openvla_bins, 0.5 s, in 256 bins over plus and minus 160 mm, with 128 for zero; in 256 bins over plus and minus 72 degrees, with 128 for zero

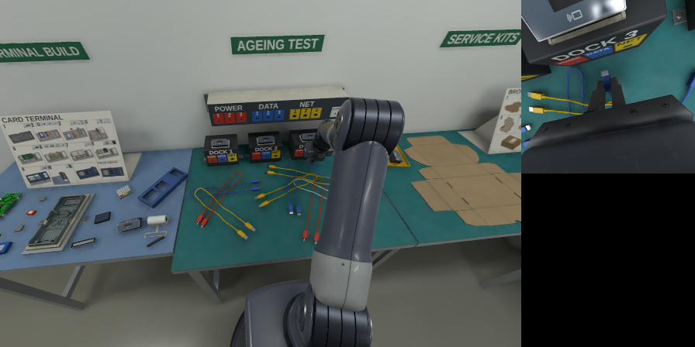R 229 -59 884, -4 39 92, 99 -8 8, 13. Base. Head -6 47. Camera 654, 0 -68 -73

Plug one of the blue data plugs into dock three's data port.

127 113 142 129 129 128 0 128 128 128 128 128
